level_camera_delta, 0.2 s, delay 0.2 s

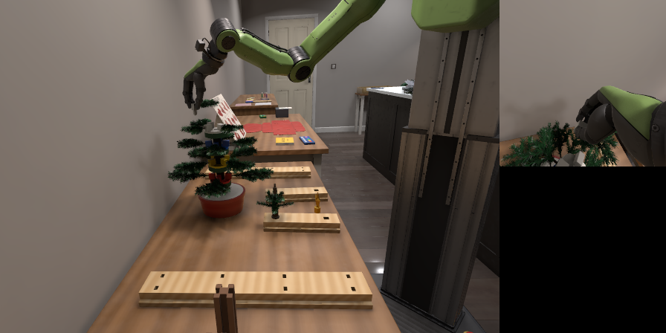R -175 88 873, -12 99 -3, -74 -7 67, 9, tips 14 36 124, 24 60 125, 6 60 125, -10 43 55. Base. Camera 1170, -2 32 95, 100 5 0

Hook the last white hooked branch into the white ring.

R584515519505514497491t502520493i498490497m499490495r500500500 B500500500
